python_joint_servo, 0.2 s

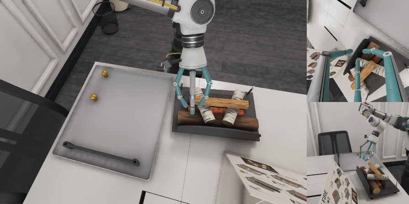R joints 123 27 -109 119 -106 68 101, 539 13 174, 53 10 -84, -85 9 -52, 38, tips 0 -26 200, 21 12 199, -22 12 200. Torso joints 259. Base. Camera 792 -65 694, -45 -10 -89, -9 99 -7
arm.servo_j([2.150, 0.473, -1.898, 2.079, -1.854, 1.193, 1.755])
arm.gripper.move(0.038)
arm.move_thumb(0.000, -0.026, 0.200)
arm.move_index(0.021, 0.012, 0.199)
arm.move_middle(-0.022, 0.012, 0.200)
torso.move(0.259)
base.move(0.000, 0.000, 0.000)

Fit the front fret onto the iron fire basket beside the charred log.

arm.servo_j([2.163, 0.595, -1.969, 2.261, -2.181, 1.194, 1.929])
arm.move_thumb(0.000, -0.026, 0.199)
arm.move_index(0.022, 0.012, 0.199)
arm.move_middle(-0.022, 0.012, 0.199)
